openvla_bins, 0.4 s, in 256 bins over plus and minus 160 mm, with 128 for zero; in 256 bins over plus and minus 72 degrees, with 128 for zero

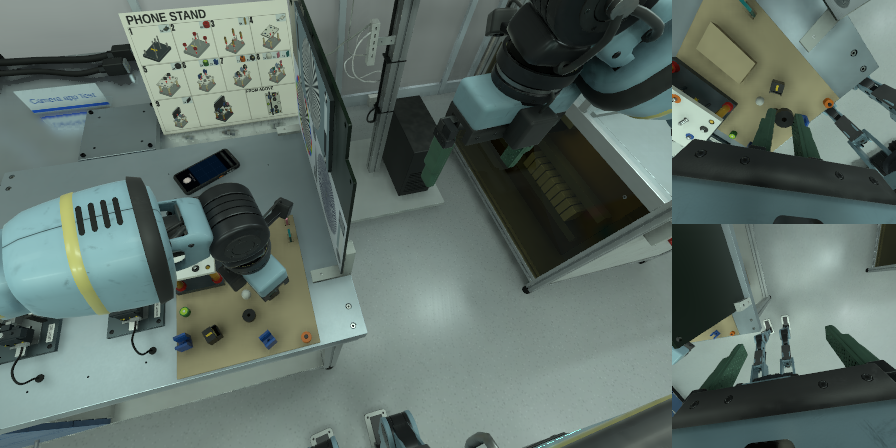R 176 -76 405, -4 50 87, 95 -24 18, 110. L -128 103 544, -4 50 86, 71 62 -33, 24. Base. Camera 655, 4 -50 -87

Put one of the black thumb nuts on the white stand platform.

128 128 128 128 128 128 255 100 116 133 131 93 66 38 128 128 128
